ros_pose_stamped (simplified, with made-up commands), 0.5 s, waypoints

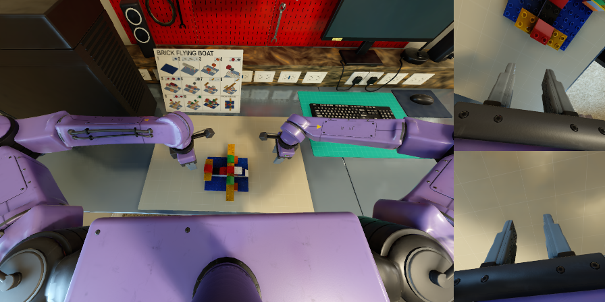R 389 -227 78, 0 0 -100, 100 -6 0, 40. L 342 125 154, 0 -1 -100, -97 -26 0, 40. Base. Head -1 63. Camera 113 -2 684, 45 -1 -89, -2 -100 0
right_pose: {position: {x: 0.3893, y: -0.2266, z: 0.0785}, orientation: {x: -0.728, y: -0.686, z: 0.001, w: 0.001}}
right_gripper: {position: 0.0405}
left_pose: {position: {x: 0.3416, y: 0.1248, z: 0.1543}, orientation: {x: 0.792, y: -0.610, z: 0.001, w: 0.003}}
left_gripper: {position: 0.0405}
base: {forward: 0.0000, left: 0.0000, turn_left: 0.000}
head: {pan: -0.022, tilt: 1.102}

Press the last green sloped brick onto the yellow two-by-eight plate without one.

right_pose: {position: {x: 0.3893, y: -0.2265, z: 0.0785}, orientation: {x: -0.728, y: -0.686, z: 0.002, w: 0.001}}
left_pose: {position: {x: 0.3635, y: 0.1874, z: 0.1642}, orientation: {x: 0.829, y: -0.559, z: 0.000, w: -0.001}}
head: {pan: -0.022, tilt: 1.100}
